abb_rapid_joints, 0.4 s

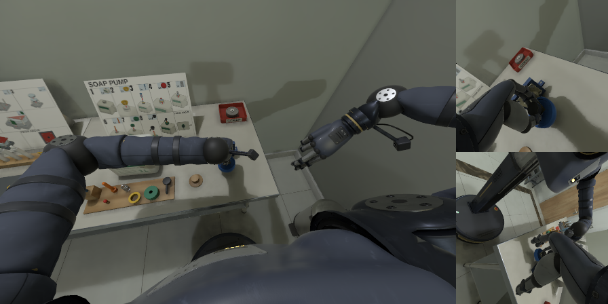R joints 26 112 -45 125 144 -58 -124, 311 -340 1004, 32 14 -94, -41 91 0, 96, tips 15 -8 124, 24 102 125, 6 102 126, -10 40 66, -22 39 60. L joints 76 9 -99 108 37 -78 84, 438 -104 898, 0 1 -100, -92 40 0, 23, tips 16 -27 124, 24 -65 125, 6 -65 125, -10 -41 59, -21 -40 54. Torso joints 715. Base. Head -16 55. Camera 119 -20 1416, 55 -16 -82, -27 -96 0
T_ROB_R: MoveAbsJ [26.5,112.0,-45.3,125.2,143.7,-57.9,-123.6], vmax, fine, tool0;
T_ROB_R: g_MoveTo 95.5;
T_ROB_R: Set_thumb [15.3,-8.4,124.1];
T_ROB_R: Set_index [23.9,102.3,125.4];
T_ROB_R: Set_middle [6.4,101.9,125.6];
T_ROB_R: Set_ring [-9.8,40.0,66.1];
T_ROB_R: Set_little [-21.6,38.8,59.6];
T_ROB_L: MoveAbsJ [76.4,8.7,-99.4,107.7,36.8,-77.8,83.8], vmax, fine, tool0;
T_ROB_L: g_MoveTo 22.8;
T_ROB_L: Set_thumb [16.2,-27.2,124.0];
T_ROB_L: Set_index [23.5,-65.1,125.2];
T_ROB_L: Set_middle [5.6,-64.8,125.2];
T_ROB_L: Set_ring [-9.9,-40.5,59.1];
T_ROB_L: Set_little [-21.3,-39.5,53.5];
Set_torso [715.3];
Set_base [0.0,0.0,0.0];
Set_head [-15.8,55.1];

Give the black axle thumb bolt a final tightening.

T_ROB_R: MoveAbsJ [26.5,112.1,-45.3,125.3,143.8,-58.0,-123.6], vmax, fine, tool0;
T_ROB_R: g_MoveTo 95.2;
T_ROB_R: Set_thumb [15.3,-8.6,124.5];
T_ROB_R: Set_index [23.7,101.5,125.5];
T_ROB_R: Set_middle [6.3,102.1,125.6];
T_ROB_R: Set_ring [-9.8,40.0,66.2];
T_ROB_R: Set_little [-20.6,38.7,59.7];
T_ROB_L: MoveAbsJ [84.2,15.6,-105.5,103.9,58.5,-43.1,36.8], vmax, fine, tool0;
T_ROB_L: g_MoveTo 7.9;
T_ROB_L: Set_thumb [18.8,-61.6,109.6];
T_ROB_L: Set_index [21.3,-48.7,119.7];
T_ROB_L: Set_middle [5.6,-48.2,117.7];
T_ROB_L: Set_ring [-9.9,-41.7,56.4];
T_ROB_L: Set_little [-21.2,-40.5,52.2];
Set_base [0.1,0.0,0.0];
